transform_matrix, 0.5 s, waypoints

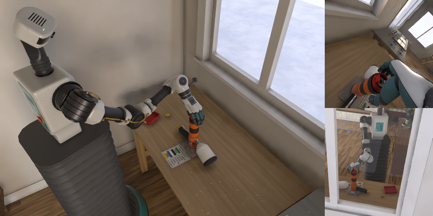R 554 -293 255, 0 0 -100, -4 -100 0, 73, tips 15 3 124, 21 90 125, 4 91 125, -13 91 122, -28 93 108. Base. Camera -225 -913 1213, 49 56 -66, 72 -69 -5
matrix: 0.999 -0.043 0.003 0.554 -0.043 -0.999 -0.001 -0.293 0.003 0.001 -1.000 0.255; gripper: 0.073; thumb: 0.015 0.003 0.124; index: 0.021 0.090 0.125; middle: 0.004 0.091 0.125; ring: -0.013 0.091 0.122; little: -0.028 0.093 0.108
base: 0.000 0.000 0.000

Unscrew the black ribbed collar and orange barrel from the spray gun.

matrix: 0.956 -0.293 -0.005 0.554 -0.293 -0.956 -0.006 -0.292 -0.003 0.007 -1.000 0.257; thumb: 0.015 0.002 0.124; index: 0.021 0.091 0.125; ring: -0.012 0.091 0.122
